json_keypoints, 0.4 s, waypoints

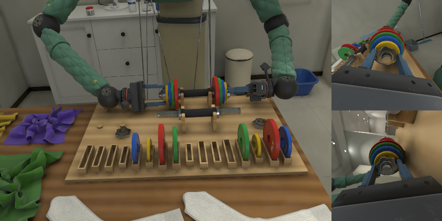R 583 110 75, -28 96 0, 33 9 -94, 55. L 510 355 76, 28 -96 -1, -80 -23 -56, 55. Camera 1484 443 613, -79 -29 -54, -30 95 -7
{"right": {"points": [616.4, -5.3, 75.3, 570.9, 106.6, 110.2, 595.9, 113.6, 39.9]}, "left": {"points": [476.9, 470.5, 76.5, 480.3, 346.7, 54.5, 540.3, 363.8, 96.7]}}

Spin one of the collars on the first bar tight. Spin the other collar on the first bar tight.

{"right": {"points": [616.3, -5.5, 74.7, 554.8, 101.6, 108.8, 611.6, 118.1, 41.0]}, "left": {"points": [477.3, 471.8, 75.9, 485.8, 349.3, 57.7, 535.7, 363.8, 93.8]}}
